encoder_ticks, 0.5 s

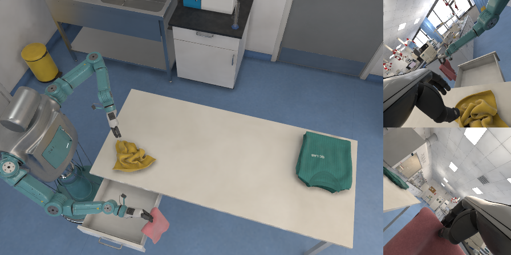R joints 52 15 -35 56 -25 -21 61, 767 -206 985, 70 1 -71, 71 1 71, 3, tips 14 32 124, 21 49 125, 4 52 127. L joints 100 73 -93 132 83 -44 12, 415 186 1083, 11 -13 -99, -64 75 -17, 45, tips 15 -17 124, 21 -77 125, 4 -77 125. Torso joints 348. Base. Camera 1165 -572 2678, -18 49 -85, 95 30 -3
2644,2213,1645,2684,1759,1811,2739,3,14,32,124,21,49,125,4,52,127,3181,2884,995,3546,2992,1547,2187,45,15,-17,124,21,-77,125,4,-77,125,348,0,0,2048

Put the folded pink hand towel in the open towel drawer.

2544,2268,1644,2847,1752,1748,2751,0,20,68,108,18,25,112,5,36,118,3181,2884,995,3546,2991,1547,2188,45,15,-17,124,21,-77,125,4,-77,125,349,0,0,2048
